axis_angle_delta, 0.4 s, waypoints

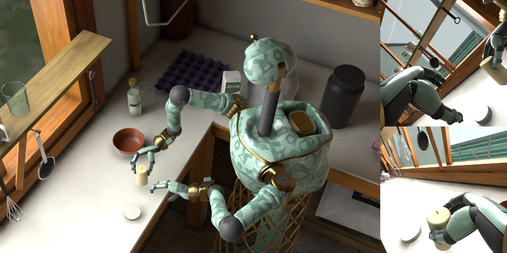R 449 -158 99, 38 72 -58, 88 -47 0, 36, tips 12 15 104, 18 63 105, 3 63 105. L 416 -5 152, 57 -30 -77, -68 36 -64, 64, tips 12 -1 105, 18 -77 105, 3 -78 105. Camera 678 933 1609, -24 -62 -75, -95 32 3

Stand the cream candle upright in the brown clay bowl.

right position: -0.1 -8.5 3.4; rotation: 0.03 -0.02 -1.00 11.2; gripper: 2.1; thumb: 0.1 1.9 -0.4; index: -0.1 -1.3 -0.3; middle: 0.0 -0.8 -0.2
left position: 0.0 0.0 0.0; gripper: 6.5; thumb: 0.0 0.0 0.0; index: 0.0 -0.1 0.0; middle: 0.0 -0.1 0.0
